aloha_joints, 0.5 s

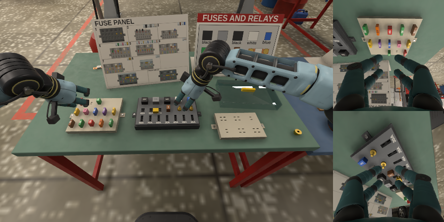R joints 88 37 -90 99 -92 71 93, 512 -65 115, 16 27 -95, -86 51 0, 27, tips 18 -22 131, 19 22 131, -19 22 131, -19 -22 131. L joints 65 80 -61 128 -113 76 140, 482 304 159, 50 1 -86, -2 100 0, 24, tips 19 20 131, 19 -20 131, -19 -20 131, -19 20 131. Torso joints 699. Base. Head 0 52. Camera 129 1 542, 62 0 -78, 0 -100 0
[1.139, 1.397, -1.069, 2.231, -1.979, 1.321, 2.435, 0.21, 0.019, 0.020, 0.131, 0.019, -0.020, 0.131, -0.019, -0.020, 0.131, -0.019, 0.020, 0.131, 1.542, 0.646, -1.571, 1.722, -1.611, 1.241, 1.614, 0.24, 0.018, -0.022, 0.131, 0.019, 0.022, 0.131, -0.019, 0.022, 0.131, -0.019, -0.022, 0.131, 0.699, 0.000, 0.000, 0.000, -0.001, 0.899]

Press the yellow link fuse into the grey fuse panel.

[1.139, 1.407, -1.067, 2.230, -1.970, 1.320, 2.427, 0.21, 0.019, 0.020, 0.131, 0.019, -0.020, 0.131, -0.019, -0.020, 0.131, -0.019, 0.021, 0.131, 1.532, 0.262, -1.563, 1.328, -1.524, 1.333, 1.197, 0.24, 0.018, -0.022, 0.131, 0.019, 0.022, 0.131, -0.019, 0.022, 0.131, -0.019, -0.022, 0.131, 0.699, 0.000, 0.000, 0.000, -0.001, 0.899]
